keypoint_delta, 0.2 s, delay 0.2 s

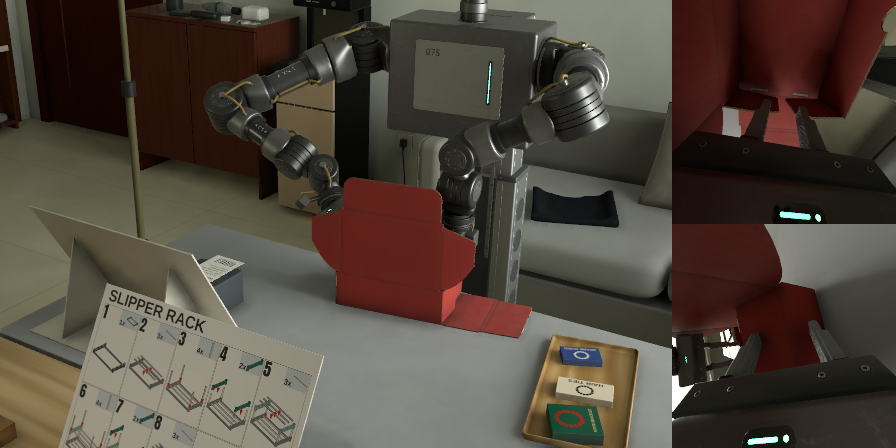R 38 831 1803, 30 64 -71, -66 67 32, 67. L 251 840 1716, -1 99 10, 44 -9 89, 36. Base. Camera 1684, 0 39 92, 100 -1 0

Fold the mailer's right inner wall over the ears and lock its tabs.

R499501498498505502504499500 L514519522470511440477487459
